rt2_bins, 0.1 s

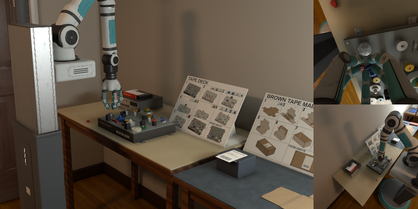R 351 64 919, 0 0 -100, 43 -90 0, 24, tips 0 -20 147, 19 -6 147, 12 16 146, -12 16 146, -19 -6 146. Base. Camera -733 -1685 1484, 60 75 -26, 78 -62 0

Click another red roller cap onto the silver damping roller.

0 121 145 128 128 128 128 216 128 128 128 128 128 128 128 128 128 128 128 128 128 128 128 128 128 128
